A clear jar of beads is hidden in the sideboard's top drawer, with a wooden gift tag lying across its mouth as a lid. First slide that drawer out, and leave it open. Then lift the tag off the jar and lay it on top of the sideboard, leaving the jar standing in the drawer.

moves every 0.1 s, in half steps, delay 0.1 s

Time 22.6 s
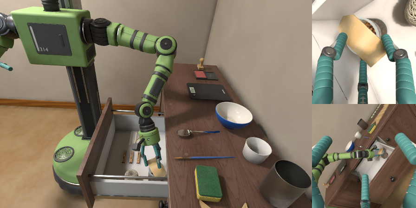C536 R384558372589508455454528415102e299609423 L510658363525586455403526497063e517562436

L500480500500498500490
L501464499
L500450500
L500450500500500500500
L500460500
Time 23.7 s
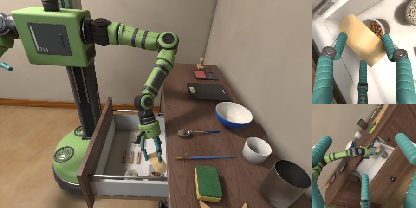C536 R384558372589508455454528415102e299609423 L510648363525586455403526496063e518559441

L484478499
L469452502
L455428505
L448400513
L452384521500498500500
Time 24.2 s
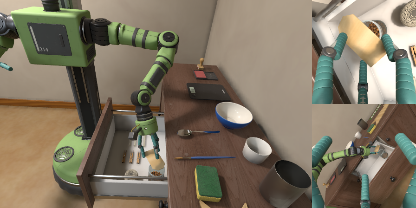C536 R384558372589508455454528415102e299609423 L505640363525586455403526496063e519558444

L466376534501486501500
L486374549501470501500
L511382566503458503500e503498556
L534394579503452503500e501506568
L559414590503452503500e499514582
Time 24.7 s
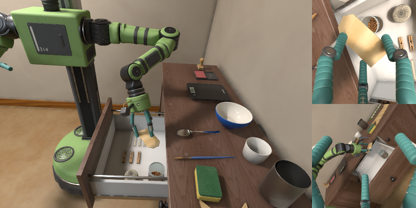C536 R384558372589508455454528415102e299609423 L501616372531586459405525481063e520556455

L576434598503452503500e493520588
L590462603503452503500
L598484604503452503500
L599510602503452503500
L597530598504452501500e477520582
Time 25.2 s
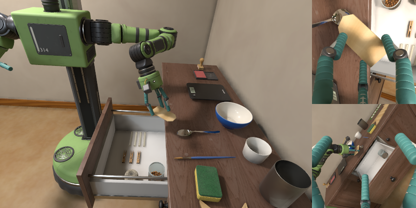C536 R384558372589508455455528415102e299609423 L517605391540587472416523452063e518560474

L588550587504452501500
L575564573503456500500
L554568551501470501500
L534564534
L518550519500494500500
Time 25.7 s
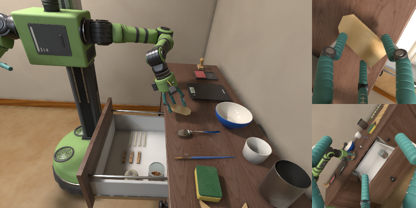C536 R384558372589508455454528415102e299609423 L533616406545588486432523430063e515562484

L509538511
L503524503
hold
hold
hold
